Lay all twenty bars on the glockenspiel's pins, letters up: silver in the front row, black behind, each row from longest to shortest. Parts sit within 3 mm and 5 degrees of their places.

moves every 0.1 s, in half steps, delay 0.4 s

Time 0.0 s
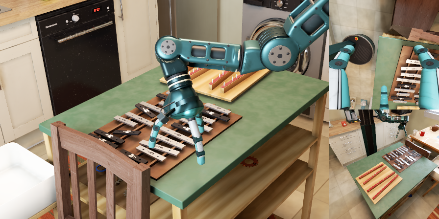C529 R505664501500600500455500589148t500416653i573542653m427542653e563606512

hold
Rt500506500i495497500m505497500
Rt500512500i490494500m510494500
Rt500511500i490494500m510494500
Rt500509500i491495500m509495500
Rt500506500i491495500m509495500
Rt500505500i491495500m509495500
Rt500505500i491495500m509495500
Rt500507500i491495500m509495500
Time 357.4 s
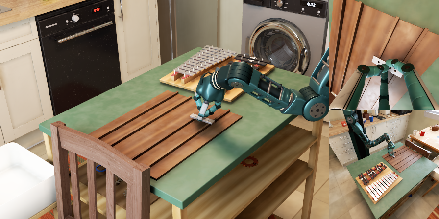C529 R522691586474593527564538433007t500504645i511506653m484509653e606674566

Rt500496502
Rt500505497i484491491m514492493
Rt500513491i476486483m523487486
Rt500515490i472484479m526485482
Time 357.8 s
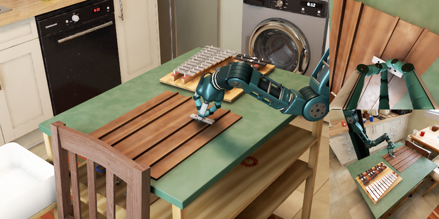C529 R522690586474593527564538433006t500498649i511506653m484509653e606674566

Rt500509494i475486482m524486485
Rt500499501i483490489m516491491
Rt500492505i491495495m508496497
Rt500491505i493496496m505497497
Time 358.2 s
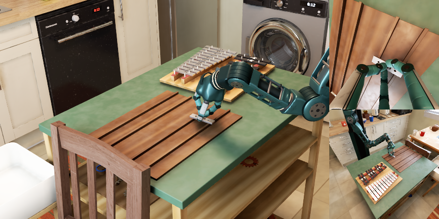C529 R522690586474593527564538433005t500501647i511506654m484509653e606674566

Rm505497498
hold
Rt500505497i485491491m514492493
Rt500513492i476486483m523487486
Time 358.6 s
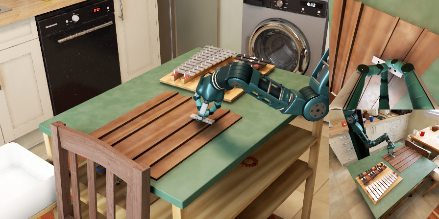C529 R522690586474593527564538433004t500500648i511506654m484509653e606674566

Rt500515490i472484479m526485482
Rt500511493
Rt500502499i479488486m520489488
Rt500495503i487492492m512493494
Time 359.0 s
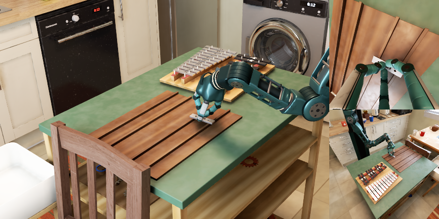C529 R522690586474593527564538433006t500497649i511506653m484509653e606674566

Rt500490506i493496497m505497498
hold
hold
Rt500501500i489494494m509495496
Rt500510494i480489487m519489489
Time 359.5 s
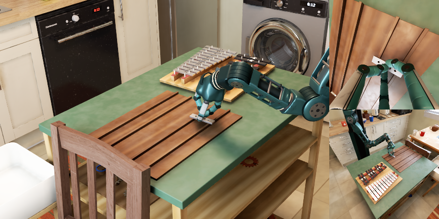C529 R522690586474593527564538433006t500503646i511506653m484509653e606674566

Rt500516489i472484479m527485482
hold
Rt500504498i479488486m520489489
Rt500495503i487492492m512493494
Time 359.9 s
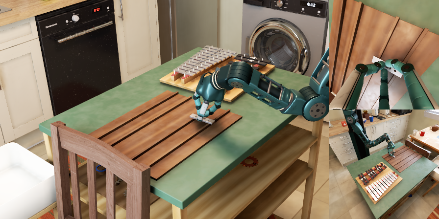C529 R522690586474593527564538433008t500494651i511506654m484509653e606674566

Rt500490506i493496497m505497498
R500500500
R500486500
R499466504t500501500i489494494m509495496
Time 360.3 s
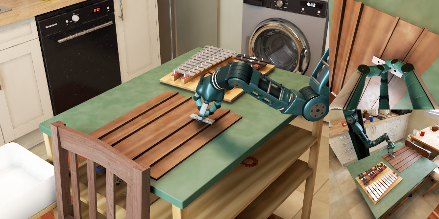C529 R522690586474593527564538433006t500503645i511506654m484509653e606674566

R496448523t500510494i481489487m519489489
R490444547t500516489i473484479m527484482
R484454577t500512492i476486482m524486484
R478468602t500502499i484491490m516491491
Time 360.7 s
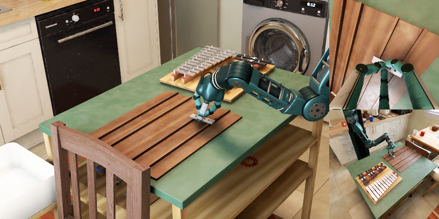C529 R522689586474593527564537433008t500494651i510506654m484509653e605674566

R475482615t500494503i492495495m508495496
R475492617t500493504i494497496m506497497
R475498617503502500500
R475500617
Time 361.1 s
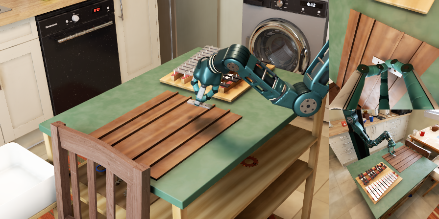C529 R520679595474593527564537433005t500502647i510506653m484509653e599671570

R474500619t500501499i490494494m510494495
R475500617t500509495i481489488m519489489
R476500610t500516490i473484480m527484482
R478500602501500501500t500514491
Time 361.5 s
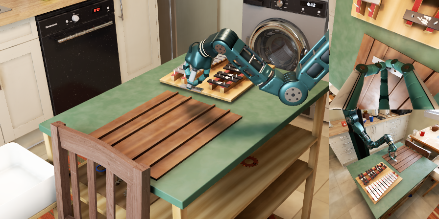C529 R514677621475593527564537432007t500496650i510506653m484509653e593667581

R480500587t500505497i479488487m520488488
R484502569t500496503i487492493m512493494
R490510544t500491505i493496497m505497498
R494516524
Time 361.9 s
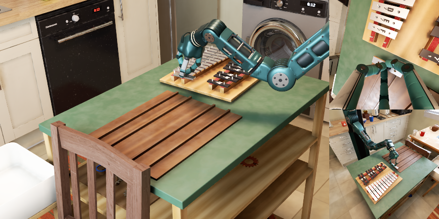C529 R509677646476593528564537432004t500500648i510506653m483510653e588660594

R498512509i493496496
R499502501t500501500i490494494m509495496
Rt500509495i481489487m519489489
Rt500516489i473484479m527484481
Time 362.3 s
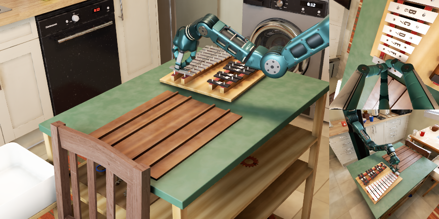C529 R505678661475593528564537432004t500500648i511506654m484509653e585653602

Rt500511493i477487483m523486485
Rt500501499i484491490m516491491
R501502499501502501500t500493504i492496496m507496496
R503504500503504503500t500492504i494496496m506497497
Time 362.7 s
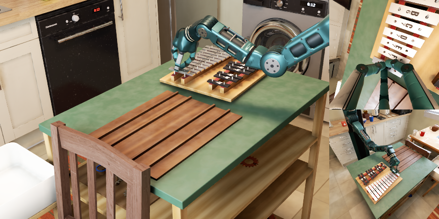C529 R505679663475593528563538433006t500497650i510506653m483510653e585653603

R503506500t500494503
R503508500
R501510499t500506497i485491491m514492492
R500512500t500513492i477487484m523486485
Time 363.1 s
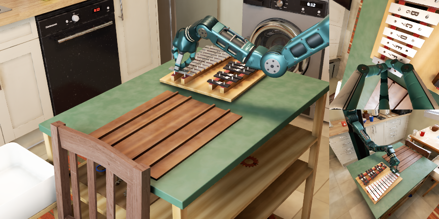C529 R505679663475592529563538432004t500500648i510506654m484509653e585654603

R500512500t500516490i473485480m527484482
R500512500t500507496i480488487m521488488
Rt500498502i488493493m512493494
Rt500492505i494496497m506497498
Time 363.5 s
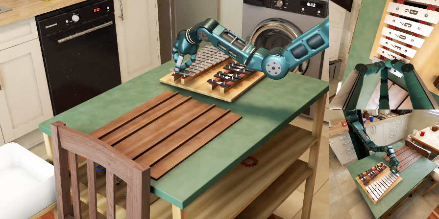C529 R505681663474592530562540432007t500495650i510506653m483510653e586655602

Rt500493504
Rm506497497
hold
R501500501t500503498i489494493m510494494
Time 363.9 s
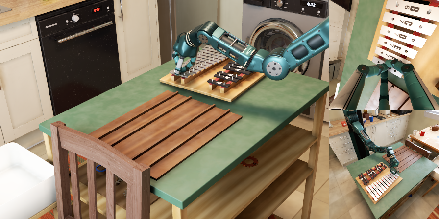C529 R505683662474592530562539432005t500501647i510506653m484509653e586655602

Rt500498499i494496495m507496496
Rt500489501i503502498m501499498
Rt500482502i509505499m497502499
Rt500484502i511506500
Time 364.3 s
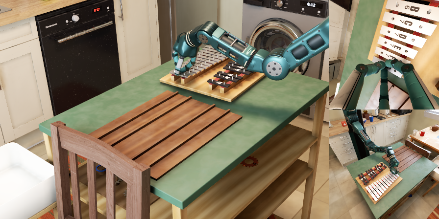C529 R505683662474592530562539432007t500495651i510506654m484509653e586655602

Rt500491501i509505501m496502500
Ri504502501
hold
R500498500
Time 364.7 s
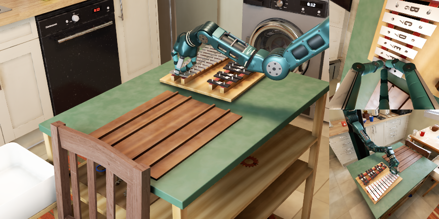C529 R505683663474592530562539432015t500486651i512507651m483510652e586655602

R501484499
R500466497
R500442497
R504424496
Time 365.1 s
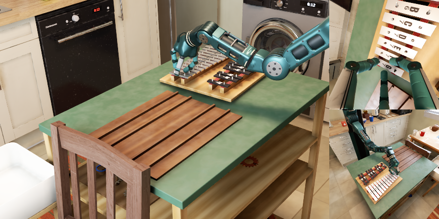C529 R506683663474592530562539432030t500477652i520512652m480512652e586655602

R512404492
R521396486
R538408475
R553430465
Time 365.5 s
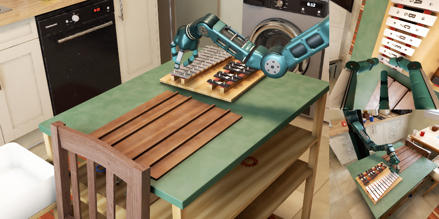C529 R506676662474592530562540432030t500477652i520512653m479512652e585654602

R560464460
R556490462
R545502471
R533502478
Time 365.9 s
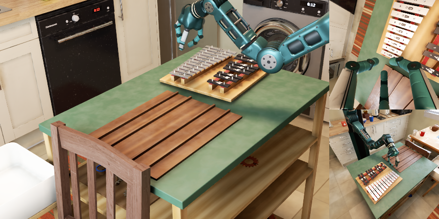C529 R510655659474592530562540432030t500477652i520512653m479512652e582650604

R518502489
R506502497
hold
hold
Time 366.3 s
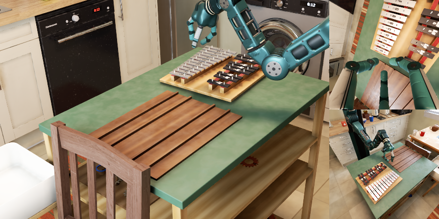C529 R523651651474592530562540432030t500477652i520512653m479512652e586655601

hold
hold
hold
hold
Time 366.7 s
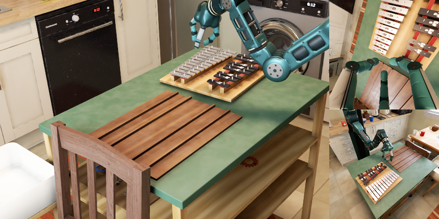C529 R524651650474592530562540432030t500477652i520512653m479512652e586656600

hold
hold
hold
hold
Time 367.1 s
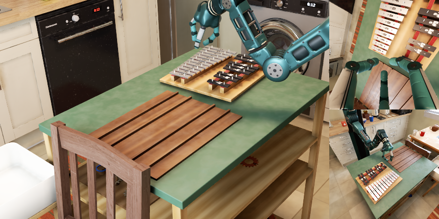C529 R524651650474592530562539432030t500477652i520512653m479512652e586656600

hold
hold
